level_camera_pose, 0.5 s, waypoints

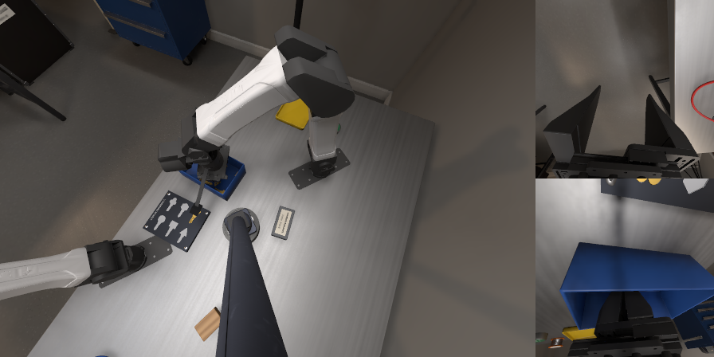R -158 600 227, -8 96 26, -99 -10 9, 0. L -665 513 -137, 0 100 6, 60 5 -80, 75. Camera 619, 0 93 36, 100 0 0
R461650307492596526401490509000 L334628216500600506560505420075

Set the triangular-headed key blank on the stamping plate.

R457650312490596525401490496000 L334628216499600506560505420075
